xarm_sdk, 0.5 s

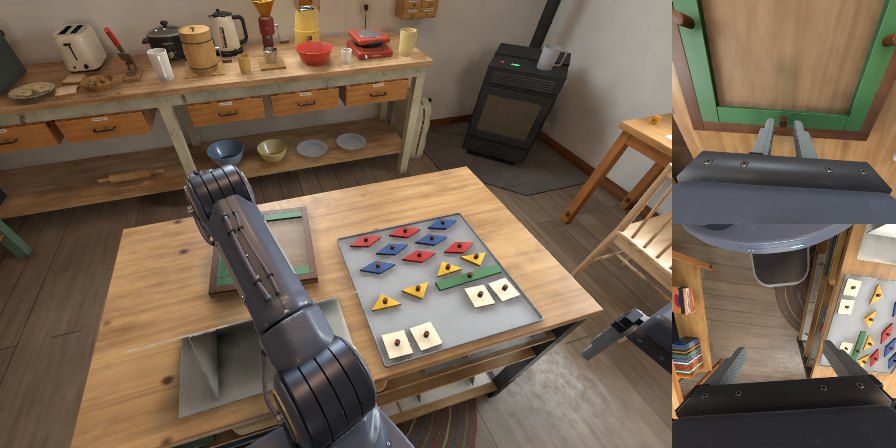R 376 3 399, 0 0 -100, 0 100 0, 110. L 4 795 66, -5 1 -100, -32 -95 0, 27. Base. Head 62 46. Camera 9 73 803, 33 61 -72, 88 -47 0
right.set_servo_cartesian([376.5, 3.2, 398.5, -179.9, -0.1, -180.0])
right.set_gripper_position(850)
left.set_servo_cartesian([4.3, 794.9, 66.1, 179.8, 3.1, -18.9])
left.set_gripper_position(207)
base.move(0.0, 0.0, 0.0)
head.move(61.7, 45.9)

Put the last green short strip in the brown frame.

right.set_servo_cartesian([376.9, 2.6, 398.4, -180.0, 0.0, -180.0])
left.set_servo_cartesian([90.8, 734.4, 92.9, 179.9, 2.7, -31.0])
base.move(-0.1, 0.1, 0.0)
